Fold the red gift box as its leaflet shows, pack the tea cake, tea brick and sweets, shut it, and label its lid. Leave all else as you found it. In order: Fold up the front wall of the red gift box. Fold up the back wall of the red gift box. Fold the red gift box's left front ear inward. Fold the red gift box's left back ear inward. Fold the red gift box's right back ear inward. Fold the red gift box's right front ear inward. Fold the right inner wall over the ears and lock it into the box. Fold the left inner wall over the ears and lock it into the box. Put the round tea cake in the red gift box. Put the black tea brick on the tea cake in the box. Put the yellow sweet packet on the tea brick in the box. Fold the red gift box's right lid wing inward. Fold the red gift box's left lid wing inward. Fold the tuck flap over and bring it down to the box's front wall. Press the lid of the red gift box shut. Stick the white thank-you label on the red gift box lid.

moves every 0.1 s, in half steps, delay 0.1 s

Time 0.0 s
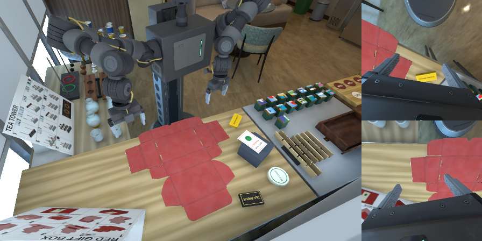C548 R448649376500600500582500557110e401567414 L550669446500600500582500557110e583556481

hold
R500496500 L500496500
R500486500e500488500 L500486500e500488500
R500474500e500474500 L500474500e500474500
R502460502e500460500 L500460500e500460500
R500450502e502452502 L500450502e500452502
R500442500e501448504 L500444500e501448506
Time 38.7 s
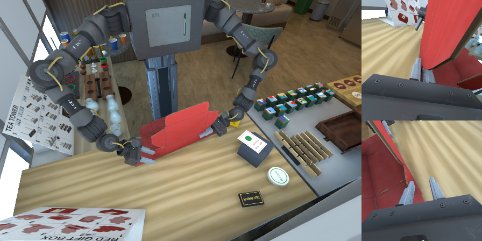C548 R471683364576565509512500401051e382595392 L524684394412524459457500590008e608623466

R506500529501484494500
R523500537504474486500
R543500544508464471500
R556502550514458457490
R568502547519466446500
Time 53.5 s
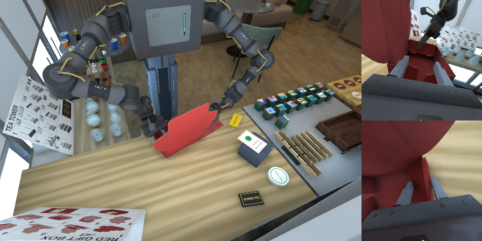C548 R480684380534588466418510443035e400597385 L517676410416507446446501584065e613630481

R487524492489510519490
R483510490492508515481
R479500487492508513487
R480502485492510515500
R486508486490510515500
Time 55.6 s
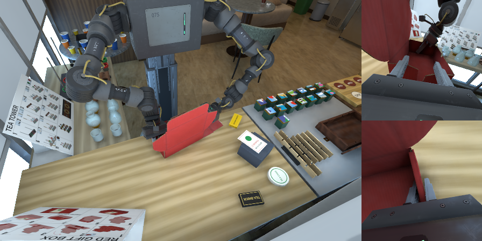C548 R475691379516589458414491450016e415599384 L517675410416507446446501584065e613630481

hold
hold
R503532494
R503536494
hold
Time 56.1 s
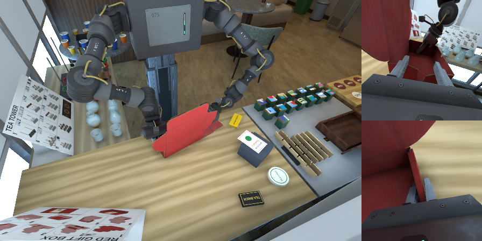C548 R475692379515589458413491451016e415599384 L517675410416507446446501584065e613630481

hold
hold
hold
hold
R503514492490502497509
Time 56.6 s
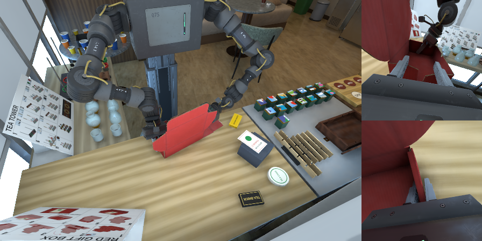C548 R475692379514590458414491451016e415599384 L517676411416507446446501584064e613630481

R503496492491500495510
R505480495493498493500
R506470497495496489500
R506474499499496492500
R504486499501498494500
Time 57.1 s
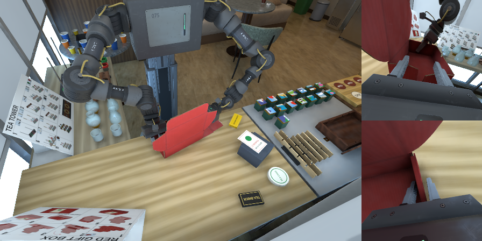C548 R476687378519588457414494449026e412597383 L517676410416507446446501584064e613630481

R502498500501500496490
R500502500500500498500
R500502500
R500502498500500500478
hold
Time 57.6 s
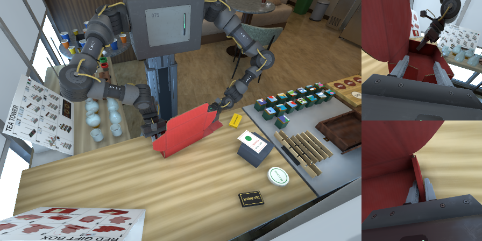C548 R476687379521588457414496449011e410596383 L517676410416507446446501584064e613630481

R500502498
hold
hold
hold
R499504496497504506510
R497508496492508511504
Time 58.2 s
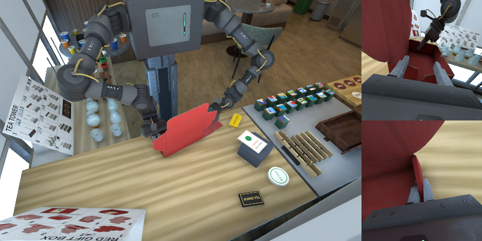C548 R476686379523588458415497448010e409596384 L517676410416507446446501584064e613630480

R495510493490512517500
R499510496492508513500
R499514496495504507497
R499520496
R499526496
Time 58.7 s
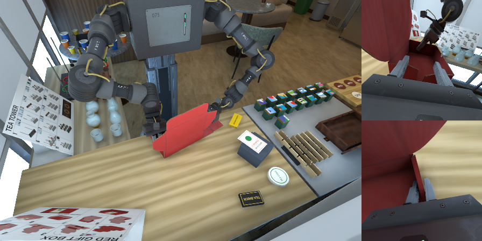C548 R476688378514587453413488452016e418597383 L517676410416507446446501584064e613630480

R499532496
R498532498
R498530498500502502506
R498532498499502504504
R498532498
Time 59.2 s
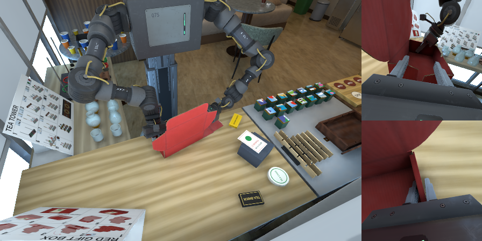C548 R476691378515588454413490451017e416599384 L517676410416507446446501584065e613630480

R499532496
R501532496
R501530494494504501500
hold
hold
